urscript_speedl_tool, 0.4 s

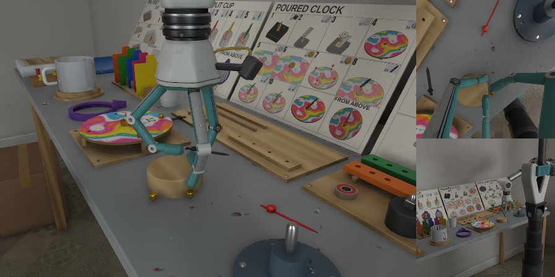R -26 252 432, 0 100 0, -71 0 -70, 9, tips 0 0 199, 13 8 146, -14 8 146. Camera 284, 0 39 92, 100 0 0

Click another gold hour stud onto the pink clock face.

speedl(in_tool([-0.001, 0.000, 0.010, 0.00, 0.00, 0.00]), a=5)
rq_move(242)
set_thumb([0.000, 0.000, 0.000])
set_index([0.000, 0.000, 0.000])
set_middle([0.000, 0.000, 0.000])
